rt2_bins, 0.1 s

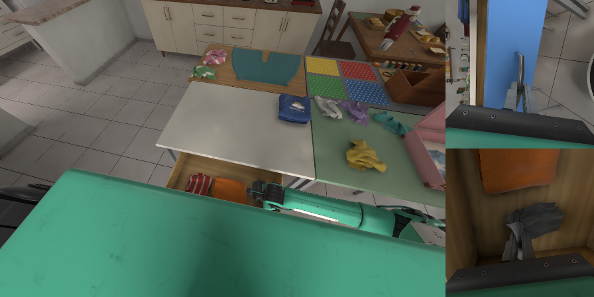R 348 -152 719, 18 0 -98, 97 17 18, 9. L 198 64 719, 87 -14 -47, -46 5 -89, 12. Base. Head 12 58. Camera 120 14 1504, 52 11 -85, 21 -98 0

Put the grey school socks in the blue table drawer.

0 128 128 128 128 129 128 182 128 128 128 128 128 128 255 128 128 128 128 128
